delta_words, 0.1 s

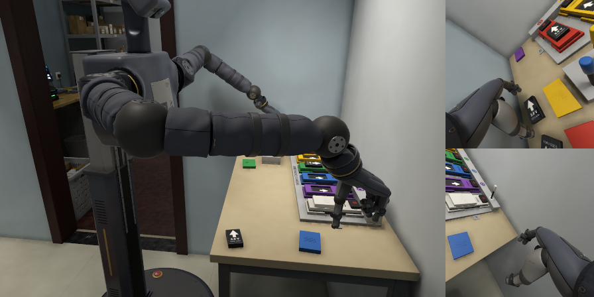R 274 363 565, 0 100 -1, 94 0 33, 79, tips 15 0 125, 24 93 126, 6 94 126, -10 40 66, -21 39 60. L 255 462 1548, 1 99 16, -100 0 4, 85, tips 15 3 125, 24 -97 126, 6 -97 126, -10 -40 66, -21 -39 59. Base. Camera 1346, 0 34 94, 100 1 0

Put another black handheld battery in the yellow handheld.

R right 0 open 1i500500500m500500500l500500500 L down 11 tipaway 0 open 1t501501500i500500500m500500500r500500499l500500500 B500500500
